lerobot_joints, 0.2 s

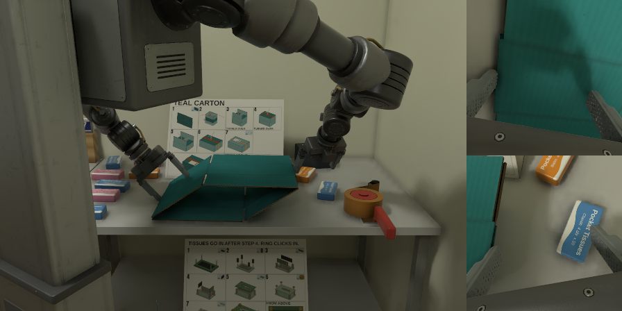R joints 61 32 -82 69 -39 -9 -114, 661 -191 109, 39 41 -83, 74 -67 1, 109. L joints 59 47 -121 107 3 -19 -30, 417 177 52, 33 -57 -75, 38 -65 66, 110. Torso joints 873. Base. Camera -476 -637 517, 80 52 -30, 55 -84 -1
{"right_j1.pos": 60.6, "right_j2.pos": 31.8, "right_j3.pos": -82.3, "right_j4.pos": 69.1, "right_j5.pos": -39.1, "right_j6.pos": -8.6, "right_j7.pos": -114.0, "right_grip.pos": 99, "left_j1.pos": 58.6, "left_j2.pos": 46.9, "left_j3.pos": -120.8, "left_j4.pos": 106.6, "left_j5.pos": 2.6, "left_j6.pos": -19.0, "left_j7.pos": -30.1, "left_grip.pos": 100, "t1.pos": 873.3, "forward.pos": 0.0, "left.pos": 0.0, "turn_left.pos": 0.0}

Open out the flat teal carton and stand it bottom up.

{"right_j1.pos": 58.7, "right_j2.pos": 36.3, "right_j3.pos": -79.5, "right_j4.pos": 77.7, "right_j5.pos": -34.3, "right_j6.pos": -9.1, "right_j7.pos": -113.4, "right_grip.pos": 100, "left_j1.pos": 52.4, "left_j2.pos": 48.6, "left_j3.pos": -120.2, "left_j4.pos": 102.6, "left_j5.pos": 18.6, "left_j6.pos": -6.8, "left_j7.pos": -37.8, "left_grip.pos": 100, "t1.pos": 872.8, "forward.pos": 0.1, "left.pos": 0.0, "turn_left.pos": 0.0}
